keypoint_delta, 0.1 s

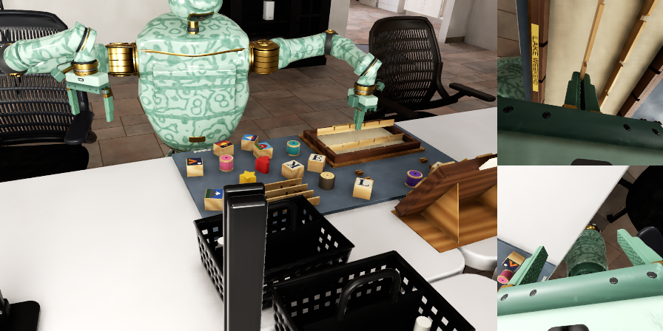R -435 486 1149, 0 100 -1, -93 0 38, 110. L 398 611 1390, -2 100 -2, 37 -1 -93, 3. Base. Camera 681, 1 49 87, 100 -3 0

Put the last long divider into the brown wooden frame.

R500500500 L501505500497501503500501495 B500500500
